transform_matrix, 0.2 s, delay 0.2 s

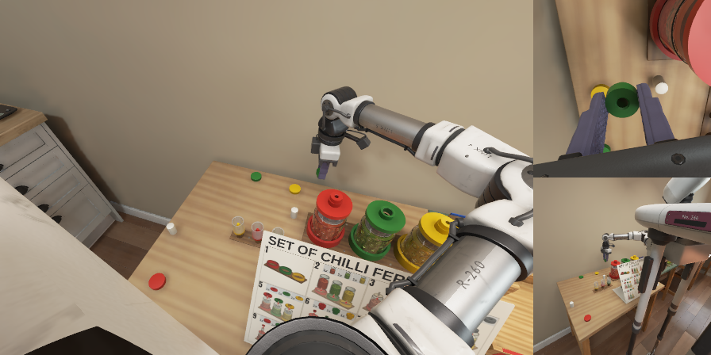R 753 152 175, 1 1 -100, -92 -39 -1, 29. Base. Camera 239 41 670, 59 35 -73, 51 -86 0
matrix: 0.390 -0.921 0.013 0.753 -0.921 -0.390 0.006 0.152 0.000 -0.014 -1.000 0.175; gripper: 0.029
base: 0.000 0.000 0.000

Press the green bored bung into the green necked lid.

matrix: 0.398 -0.917 0.005 0.731 -0.918 -0.398 0.002 0.040 0.000 -0.005 -1.000 0.213; gripper: 0.000
